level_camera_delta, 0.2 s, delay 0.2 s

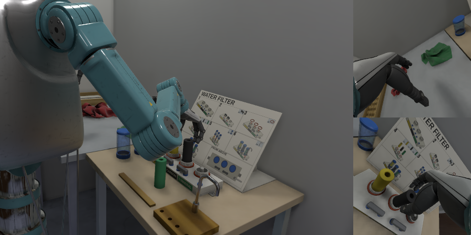R 68 356 938, 2 100 -3, 81 1 59, 60, tips 15 9 124, 21 84 125, 4 84 125. L -395 234 1243, 0 100 0, -55 0 -84, 96, tips 15 12 123, 21 -106 124, 4 -106 125. Base. Camera 480, 2 28 96, 100 -7 0

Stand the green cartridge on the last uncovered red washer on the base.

R481469474501480501500t500499500i500500500m500500501 B500500500
